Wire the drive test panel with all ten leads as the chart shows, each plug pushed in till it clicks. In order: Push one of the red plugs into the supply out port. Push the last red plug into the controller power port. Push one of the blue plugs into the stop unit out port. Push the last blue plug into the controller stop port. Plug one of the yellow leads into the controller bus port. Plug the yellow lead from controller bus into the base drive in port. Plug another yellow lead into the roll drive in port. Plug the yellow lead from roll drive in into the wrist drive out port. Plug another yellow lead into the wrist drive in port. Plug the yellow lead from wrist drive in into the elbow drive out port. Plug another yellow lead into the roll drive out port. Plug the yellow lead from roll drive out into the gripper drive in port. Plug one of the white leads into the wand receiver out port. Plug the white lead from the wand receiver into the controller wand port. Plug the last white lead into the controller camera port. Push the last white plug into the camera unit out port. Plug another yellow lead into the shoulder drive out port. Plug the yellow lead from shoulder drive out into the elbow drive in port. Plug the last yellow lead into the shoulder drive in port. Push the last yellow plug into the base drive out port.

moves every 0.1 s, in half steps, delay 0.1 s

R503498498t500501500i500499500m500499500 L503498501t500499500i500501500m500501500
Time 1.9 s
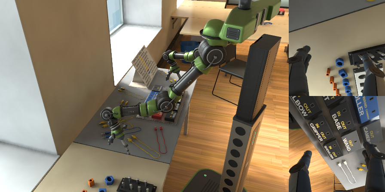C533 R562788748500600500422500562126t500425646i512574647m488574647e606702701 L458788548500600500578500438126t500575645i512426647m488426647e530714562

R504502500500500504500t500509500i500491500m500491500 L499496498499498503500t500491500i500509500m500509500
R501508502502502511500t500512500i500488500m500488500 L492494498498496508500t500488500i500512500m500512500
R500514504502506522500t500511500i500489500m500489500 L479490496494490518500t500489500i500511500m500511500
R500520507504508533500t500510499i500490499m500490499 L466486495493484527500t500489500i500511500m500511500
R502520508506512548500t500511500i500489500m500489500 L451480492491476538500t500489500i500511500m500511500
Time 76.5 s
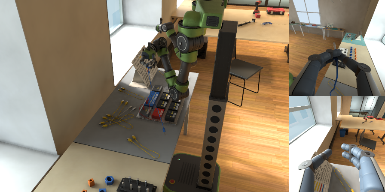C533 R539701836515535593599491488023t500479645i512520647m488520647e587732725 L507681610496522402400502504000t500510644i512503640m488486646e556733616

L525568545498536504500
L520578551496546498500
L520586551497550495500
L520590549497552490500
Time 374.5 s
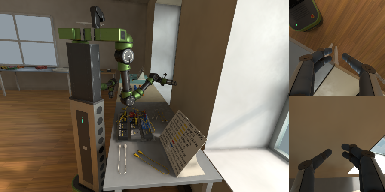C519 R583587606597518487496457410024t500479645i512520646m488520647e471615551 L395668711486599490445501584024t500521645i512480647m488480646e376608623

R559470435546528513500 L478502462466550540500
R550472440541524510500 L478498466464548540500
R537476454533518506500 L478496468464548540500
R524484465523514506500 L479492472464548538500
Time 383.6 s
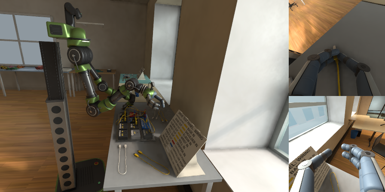C519 R526581442550535421417491444024t500479645i512520646m488520647e417613494 L448683663434569530563528573000t500509644i512499643m488487647e398603614

L499424488498498496500t500485493m500520491
L501410474497496492500m500521490
L503406449494492487500t500483491i500507496m500522489
L506408425492490481500t500481490i500509495m500524488
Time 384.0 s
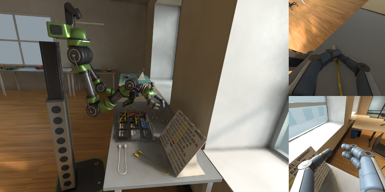C519 R526581442550534420417491444024t500479645i512520646m488520647e417613494 L449673662435571529563528573000t500508644i512501643m488487647e393606612

L509418398489486475500t500478488i500511494m500526487
L511430380487484469500
L511438366486482465500t500479488
L513440362486482463500m500527486
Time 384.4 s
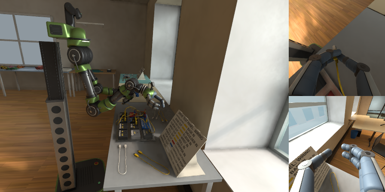C519 R526581442550535420417491444024t500479645i512520646m488520647e417613494 L450660648444580521561523575000t500508643i512502642m488487647e386609608

L513442358486482463500
L513444358488480461500
L513452360487480457500
L511460362487480453500
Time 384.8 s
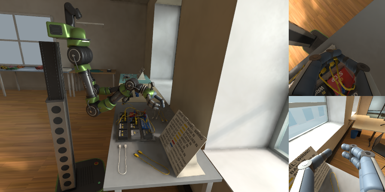C519 R526581442550535420417491444024t500479645i512520646m488520647e417613494 L453651626460591511558516580000t500508643i512502642m488487647e380612603

L509470366488482447500
L508480368487482441500
L508490370489484435500
L506496373489484433500
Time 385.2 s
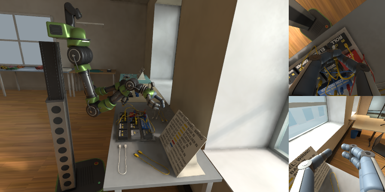C519 R526581442550535420417491444024t500479645i512520646m488520647e417613494 L456646604485599503553505585000t500508643i512502642m488487647e372613599

L506500373490484431500t500480489m500527485
L506500375492484428500
L508502374494484428500
L508506374494484428500
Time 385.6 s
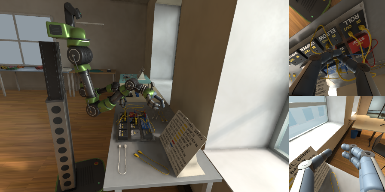C519 R526581442550535420417491444024t500479645i512520646m488520647e417613494 L458646584522598499545491589000t500508643i512502642m488487646e360615599

L507514383497486432500
L506526393497488440500
L507546415499490452500
L505566435498492464500
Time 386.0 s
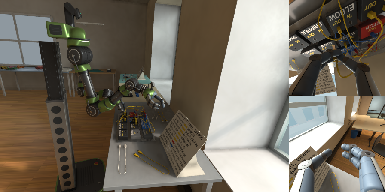C519 R526581442550535421417491444024t500479645i512520646m488520647e417613494 L460648566556583502531477592000t500508643i512502642m488487646e355615600

L502582462499496476500
L500588480
L497576494
L496556498
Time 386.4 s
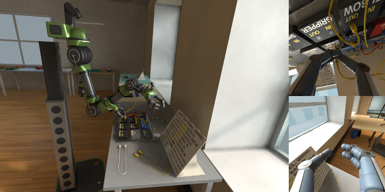C519 R526581442550535421417491444024t500479645i512520646m488520647e417613494 L462659557569573504524473593000t500508643i512502642m488487646e357615598

L496532500t500481490m500528484
hold
hold
hold
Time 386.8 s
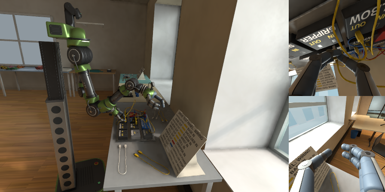C519 R526581442550535421417491444024t500479645i512520646m488520647e417613494 L462666557569572503524473593000t500508643i512503642m488487646e358615597

L498500502
hold
hold
hold
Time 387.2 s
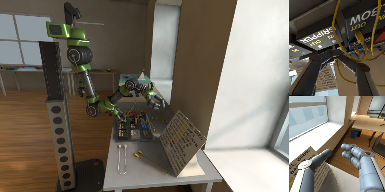C519 R526581442550535421417491444024t500479645i512520646m488520647e417613494 L462667557569572503524473593000t500508643i512503642m488487646e358615597

Lt500477486m500523489
hold
hold
L494502503498502502500
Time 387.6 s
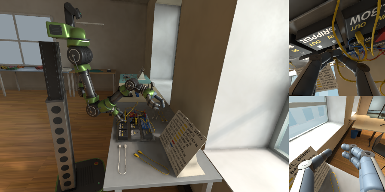C519 R526581442550535421417491444024t500479645i512520646m488520647e417613494 L462667557569572503524473593000t500507643i512502642m488487647e358615597

L492504505496506502500
L491510509494510505500
L489510511492514505500
L489510511493514507500
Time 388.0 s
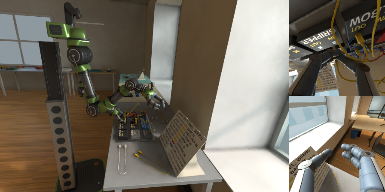C519 R526581442550535421417491444024t500479645i512520646m488520647e417613494 L461667557568573501526475593000t500507643i512502642m488486647e356615599

L491510511494512505500
L496506504
L502508502
L506506499
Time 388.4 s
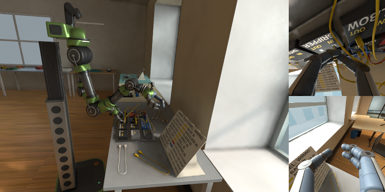C519 R526581442550535421417491444024t500479645i512520646m488520647e417613494 L460669559566575494533479592000t500507643i512502642m488486647e353615601

L508506499
L508506499
L506504499
L502504500
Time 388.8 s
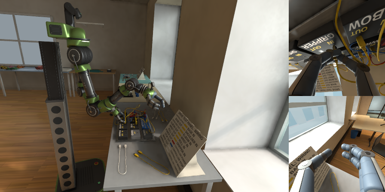C519 R526581442550535421417491444024t500479645i512520646m488520647e417613494 L462670558566575493534479592000t500507643i512502642m488486647e354615601

L498506500
L496506502
L496508502
hold
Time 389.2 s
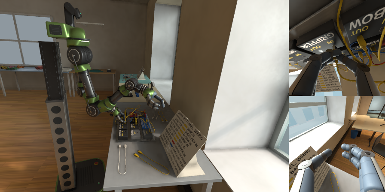C519 R526581442550535421417491444024t500479645i512520646m488520647e417613494 L462670558566575493534479592000t500507642i512502642m488486647e355615600

hold
hold
hold
hold
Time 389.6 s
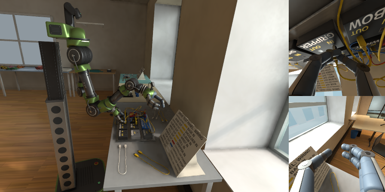C519 R526581442550535421417491444024t500479645i512520646m488520647e417613494 L462670558566575493534479592000t500507642i512502642m488486647e355615600

L496500500
L498494500500500500500
L498486500
L498482500
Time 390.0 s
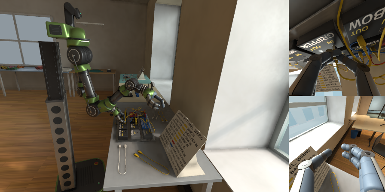C519 R526581442550535421417491444024t500479645i512520646m488520647e418613494 L462670558566575493534479592000t500506642i512502642m488486647e355615601

L498480500
L496484500
hold
hold
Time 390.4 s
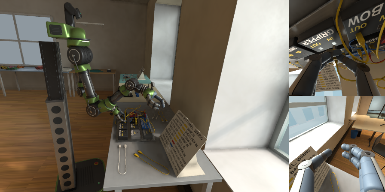C519 R526581442550535421417491444024t500479645i512520646m488520647e417613494 L462668558566575493534479592000t500506642i512502642m488486647e354615601

hold
hold
L496500504496504500500
L493504507494506499500
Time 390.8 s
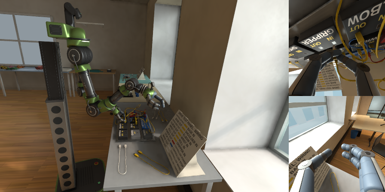C519 R526581442550535421417491444024t500479645i512520646m488520647e417613494 L462667558566575493534479592000t500506642i512502642m488486647e354615601

L489508509492510499500
L489510509492510499500
L495508507
L500508502
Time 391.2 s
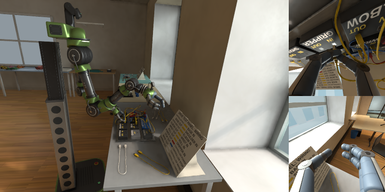C519 R526581442550535421417491444024t500479645i512520646m488520647e417613494 L461668559566574488537482591000t500506642i512502642m488486647e351615603

L506506499
L508506497
L508506497500502500500
L506506497
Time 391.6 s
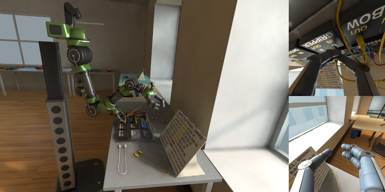C519 R526581442550535421417491444024t500479645i512520646m488520647e417613494 L462670559565574486539483591000t500506642i512502642m488486647e351615603

L502504500
L498504500
L496504502
L496506502
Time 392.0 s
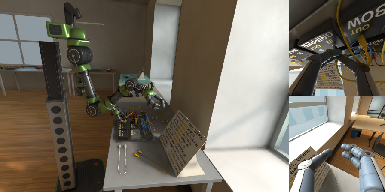C519 R526581442550535421417491444024t500479645i512520646m488520647e417613494 L463670559565574485539483590000t500506642i512502642m488486647e352615603

hold
hold
hold
hold
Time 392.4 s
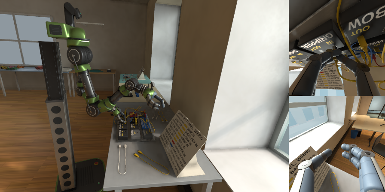C519 R526581442550535421417491444024t500479645i512520646m488520647e417613494 L462671559565574485540483590000t500506642i512502642m488486647e352615603

hold
L498508502
L498518502
L500524502
L498526502
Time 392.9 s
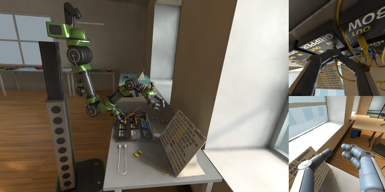C519 R526581442550535421417491444024t500479645i512520646m488520647e417613494 L462672559565574485540483590000t500506642i512502642m488486647e352615603

L498524502
L498524502
hold
hold
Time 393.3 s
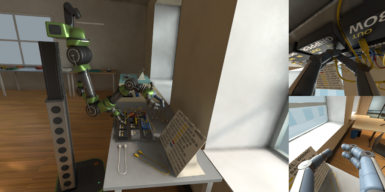C519 R526581442550534421417491444024t500479645i512520646m488520647e417613494 L462673559566574485539483590000t500506642i512502642m488486647e352615602

hold
L500516502
hold
hold
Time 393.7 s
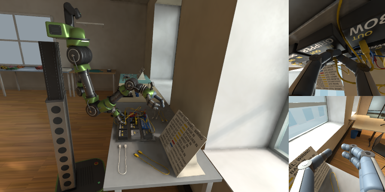C519 R526581442550534421417491444024t500479645i512520646m488520647e417613494 L462674559566574485539483590000t500506642i512502642m488486647e352615602

hold
L500502500t500480489i500509495m500524489
Lt500487494i500503498m500519493
L502504500t500499500i500491502m500507497
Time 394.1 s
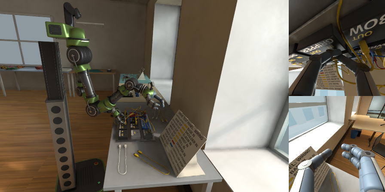C519 R526581442550534421417491444024t500479645i512520646m488520647e417613494 L462674559566574485539483590000t500506642i512502642m488486647e352615602

L502504500t500509503i500484504m500500499
L498498500t500516503i500480504m500494499
L492490499t500517503i500478505m500494499
L481476496t500514502i500477506m500495500
